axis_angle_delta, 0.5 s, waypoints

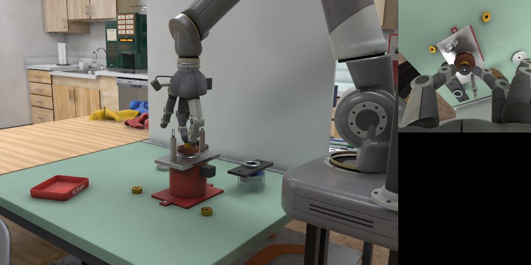R 503 50 171, 0 0 -100, 90 -44 0, 32, tips 0 -29 175, 30 121 160, 0 26 178, -30 123 158. Camera -218 831 415, 64 -74 -22, -75 -66 1

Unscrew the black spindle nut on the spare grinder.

position: 0.0 0.0 0.0; rotation: 0.00 0.00 -1.00 42.2; gripper: 2.3; thumb: 0.0 0.5 0.1; index: 0.0 0.4 -0.3; middle: 0.0 -0.6 0.1; ring: 0.0 0.0 -0.1
